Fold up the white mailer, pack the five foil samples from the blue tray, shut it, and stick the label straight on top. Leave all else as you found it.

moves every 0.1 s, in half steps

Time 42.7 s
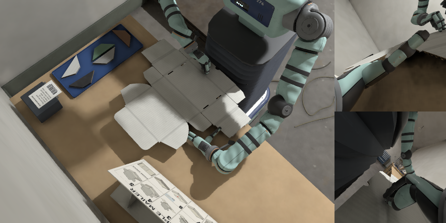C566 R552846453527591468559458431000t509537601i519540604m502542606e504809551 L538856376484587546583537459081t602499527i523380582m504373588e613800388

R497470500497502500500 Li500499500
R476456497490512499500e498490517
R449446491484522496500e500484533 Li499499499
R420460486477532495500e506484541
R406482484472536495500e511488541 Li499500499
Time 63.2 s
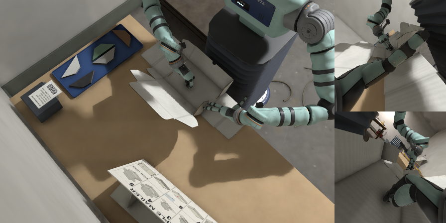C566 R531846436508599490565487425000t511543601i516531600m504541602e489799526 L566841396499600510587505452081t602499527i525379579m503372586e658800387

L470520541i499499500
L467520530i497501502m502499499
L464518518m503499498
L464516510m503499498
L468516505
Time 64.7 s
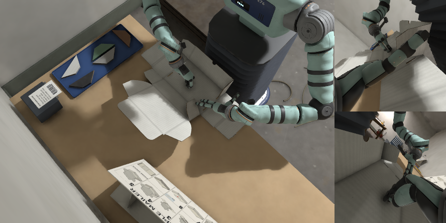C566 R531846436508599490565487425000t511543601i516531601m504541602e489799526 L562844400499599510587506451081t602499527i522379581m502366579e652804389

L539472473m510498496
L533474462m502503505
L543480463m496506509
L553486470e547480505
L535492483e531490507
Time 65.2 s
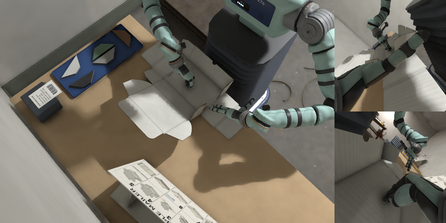C566 R531846436508599490565487425000t511543601i516531601m504541602e489799526 L574839391499599510587506451081t602499527i522379581m505370585e663797387

L511496494m499502502
hold
hold
R497522506
hold
L499498504
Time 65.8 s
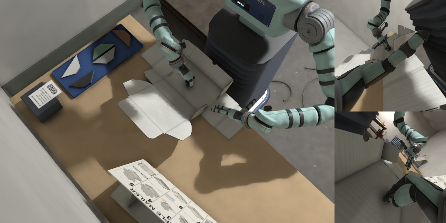C566 R531846436508599490565487425000t511543601i516531601m504541602e489799526 L575839391500599510587505451081t602499527i522379581m504371586e664796387

hold
hold
hold
R496470504 L522458485t492509527i496529521m499539519
R496420507 L540416472t474514551i495542524m499544519
R495392523501500499500m501487493 L529390486t450512563i496538519
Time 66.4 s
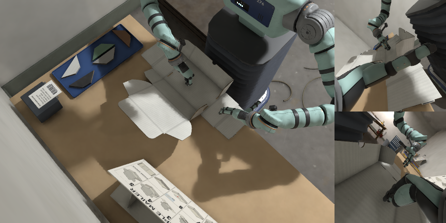C566 R530838436508599491565487425000t512543601i517531601m504540604e486794525 L578830388500599510587505451081t595508551i519402599m503401603e669790385

R492400550503500497500i498485490 L507380510t428501552i499522506m500514502
R483438583506502497500 L479390535499504499500t433493531i500511502m500506501
R474478607507502495500 L454412555494510497500i500507500m500506500
R468500617507502495500t505519488i499489493m501491495 L431454575491514495500i500506500e408502464
R468506620508502497500t505518489i499490493m501492495 L415492585490516493500t494495501i500505500m500505500e380526473
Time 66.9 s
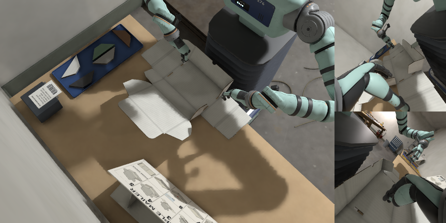C566 R525824459510599495563490423000t511545600i517533602m503540604e481778547 L571807398503600505584501445071t514507604i518427605m503419605e658778375

R469506619510500495500t504515492i499492494m501493496 L411506590491516495500t499496500i500506500m500505500e366528482
R472504618510500495500t503515493 L413508591490518496500t500496500i500506500m500505500e361520494
R473504620508502497500t501509497i500496498m498496498 L413510591488518495500t500497499i500505500m500505500e357516507
R473506620508502497500t500501500i502501501m498498500 L414514589490516496500t500496500i500505500m500505500
R482520617508502497500t499493503i503505503m498500501 L428542578491514497500t500496500i500505500m500505500
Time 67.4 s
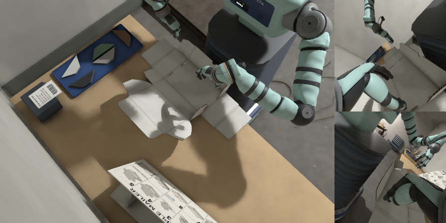C566 R517826491513599502561493421000t510545601i516535602m502542605e490752572 L546810422509599494573489433057t513501604i518435605m503427605e621782375

R493536608507502498500i504504503 L446572559493512499500t500495500i500505500m500505500
R512562587t499494502 L470598532t500495500i500505500m500505500
R526578566t498492502i502504501m500502501 L492608509499502501500t500496500i500504500m500505500e512576543
R524550539503498500500t498493502 L503572500t500495500i500504500m500505500
R510514515 Lt500495500i500504500m500505500
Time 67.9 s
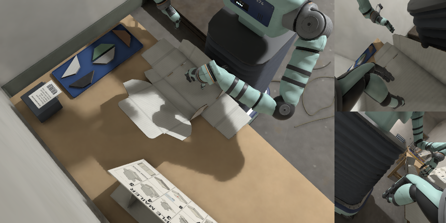C566 R519842512514599504561495421000t511542602i520538604m502541606e495748577 L539832430510599490569486429043t513494605i518442605m503434605e613796385

Rt498495502i502503501m500501501 L503504500t500495500i500504500m500505500
Rt497495501 L501506499t500495500i500504500m500505500
L503530500t500494500i500505500m500505500
Rt497494501i502503501m500502500 L503554500t500495500i500505500m500505500
Rt497495501m500501500 L503548500t500494500i500505500m500505500
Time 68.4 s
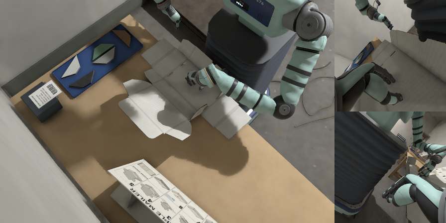C566 R519842512514599505561495421000t511542601i521538604m502541606e495748577 L538838430510599490569486429030t513487605i518448605m503441605e615800388

Rt497496501 L503530500t500494500i500505500m500505500
Ri502502500 L503522500t500494500i500505500m500505500
L503518500t500494500i500505500m500505500
L504512498t500494500i500505500m500504500
Lt500494500m500504501
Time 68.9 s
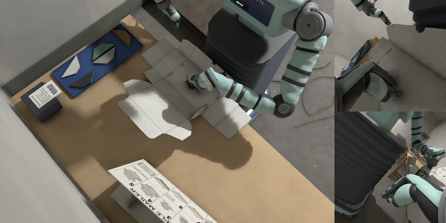C566 R519842513514599505561495421000t511542601i521538604m502541606e495748577 L538845431509599490569487429012t513478605i518457605m503450605e616803390

Lt500494500m500504501
Lt500494500m500504501
Lt500494500m500504501
Rt496496501i502503501 L507510495t499494500m500504501
R503496497 Lt499494500m500503500
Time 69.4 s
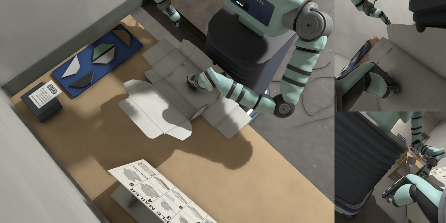C566 R519842513514599505561495421000t511542601i521538604m502541606e495748577 L538845431509599490569487429000t513470605i518459605m504457605e616803390

Lt500494499
R503496497 Lt501493498i500503499m500501500
Lt501490496i499505498m500503499
Lt501495498i500502499m500501499
Lm500501500
Lt501496499
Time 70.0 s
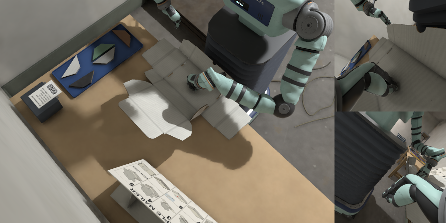C566 R519842512514599505561495421000t511542601i521538604m502541606e495748577 L538845431509599490569487429000t512466604i518459605m503459605e616803390

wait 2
Lt501496499
L507512495
L507514495
L507516495
Li500501500
Lt501496498
Lt502485494i499508497m500503498
Ri501501500 Lt504470484i498517491m501508495
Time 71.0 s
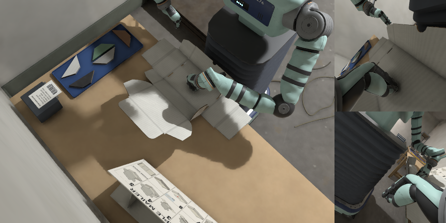C566 R519842512514599505561495421000t511542601i522539604m502541606e495748577 L538845431509599491569487429000t512466604i518461605m503461604e616803390

Lt507461474i497524484m501512492
Lt507465477i497523485m502510493
Rt496497501 L508514494t507471481i498519487m502509494
Ri501502501 L507514495t508469478i497520486m501511493
Rt498496501i501504501m500503500 L507516496m502511494
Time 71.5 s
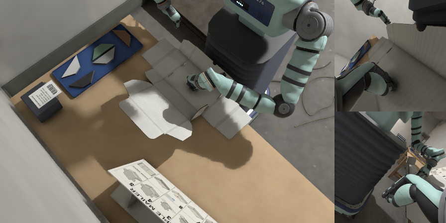C566 R519842512514599505561495421000t511542601i521538604m502541606e495748577 L538845431509599490569487429000t511459602i517464603m503461603e616803390

Rt510480502i504510503m501511501
Rt511473503i503510503
Rt511460503i502512503m501514502
Rt511468500i501515502m501523505
Rt512472496i499513501m500523504
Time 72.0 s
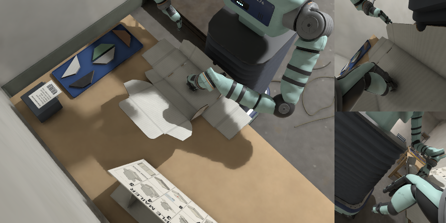C566 R519842512514599505561495421044t526502605i524554608m503564610e495748577 L538846431509599490569486429000t511459602i517464603m503461603e616803390

Rt513478493i497511501m500523502
Rt511481492i496511501m500524499
Rt507482490i496511500m500523496
Rt507487492i498510500m500523494
Rt510493493i499512499m500522491
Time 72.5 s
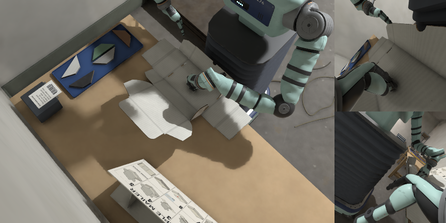C566 R519842512514599505561495421080t541476594i519569609m503600607e495748577 L538846431509599490569486429000t511459601i517464603m503461603e616803390

Rt511498494i500512498m500521489
Rt515498491i500510498m500520486
Rt515499491i500510498m500517486
R504520481t512501493i500510497m501512488
R505554450t513502492i501510497
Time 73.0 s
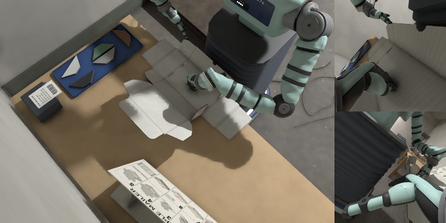C566 R520845509514599505561495421080t562476583i519582606m504627588e494752577 L538846431509599490569487429000t511459601i517464603m503461603e616803390

R488544440t513503491i501509497
R458498448500498500500t512503491i501509497
R449470450499494501500t512503489i501509497m500501500
R457468444499494501500t511504489i501509496m499501500
R472474436501494499500t511504489i501509496
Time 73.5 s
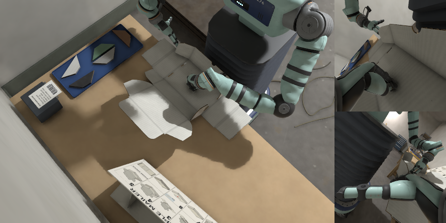C566 R510845496514599505564495423080t580480569i520592603m505629586e490766571 L538846431509599490569486429000t511459601i517464603m503461603e616803390

R486478430505494494500t510505488i500509495m497501499
R503484429510492490500t508504488i500509495m495501498
R520492431514490485500t508502485i500508495m495502496
R533500441516488485500t507504488i501508495m496506491
R539506452516484485500t506504488i501508494m499506491
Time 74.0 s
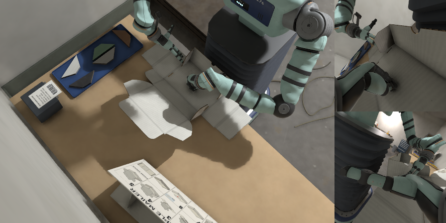C566 R513843477525595519571495430080t595492551i521603597m500630585e484778553 L538846431509599490569486429000t511459601i517464603m503461603e616803390

R543510466516484485500t506505484i501508494m502506491
R542512479515486487500t505506483i501508494m506506491
R535512489510488493500t505507483i501508494m509506491
R530512495503490497500t503505488i501507494m509505491
R525510499500494500500i501507493m502498503
